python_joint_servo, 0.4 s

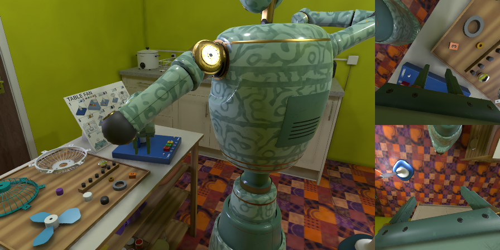R joints 50 117 -25 136 -96 110 -151, 234 -399 402, 0 1 -100, 57 82 1, 110. L joints -21 60 4 128 89 -107 39, 270 386 96, 1 -1 -100, 43 90 -1, 40. Torso joints 397. Base. Camera -585 618 573, 82 -42 -38, -46 -89 0
right.servo_j([0.865, 2.051, -0.445, 2.381, -1.678, 1.928, -2.633])
right.gripper.move(0.110)
left.servo_j([-0.367, 1.046, 0.073, 2.232, 1.548, -1.873, 0.678])
left.gripper.move(0.040)
torso.move(0.397)
base.move(0.000, 0.000, 0.000)

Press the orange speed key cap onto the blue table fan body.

right.servo_j([0.862, 2.050, -0.442, 2.381, -1.679, 1.929, -2.632])
left.servo_j([-0.631, 0.935, 0.347, 2.151, 1.483, -1.779, 0.456])
